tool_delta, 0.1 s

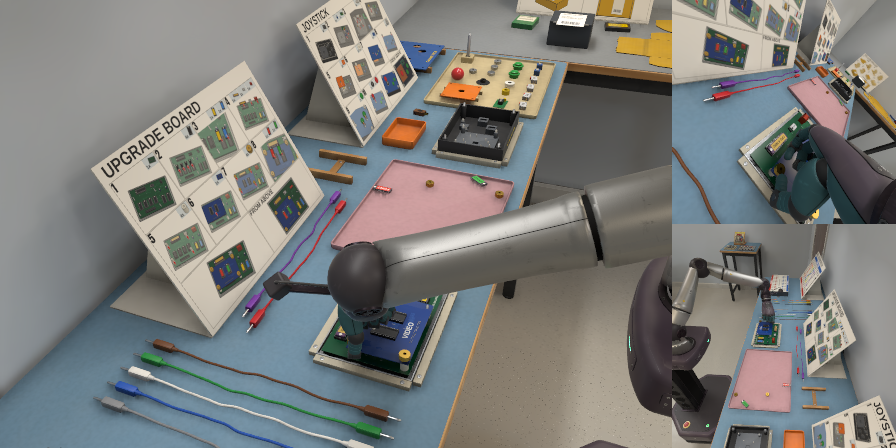R 11 657 653, 0 100 0, 8 0 100, 12, tips 17 28 106, 18 66 108, 6 44 74, -10 40 66, -21 39 60. Base. Camera 693, -2 57 82, 100 3 0

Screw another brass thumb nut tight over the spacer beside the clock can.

R493525484500500492501t500499500i500501500m500500500r500500500l500500500 B500500500
